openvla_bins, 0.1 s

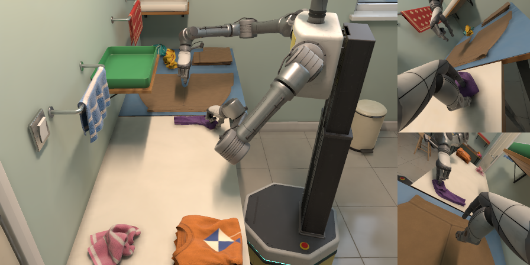R -68 -293 1905, 0 83 56, -17 56 -81, 22, tips 14 24 134, 16 78 136, 7 47 80, -11 43 72. L 79 -44 1759, -14 69 71, 58 64 -51, 16, tips 15 -29 134, 17 -74 136, 6 -47 80, -11 -43 71. Base. Camera 984, -1 -82 -57

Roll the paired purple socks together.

128 128 128 128 128 128 54 128 128 128 128 128 128 128 128 128 128 128 128 128 128 128 128 128 128 41 128 127 128 128 129 128 128 128 128 128 128 128 128 128 128
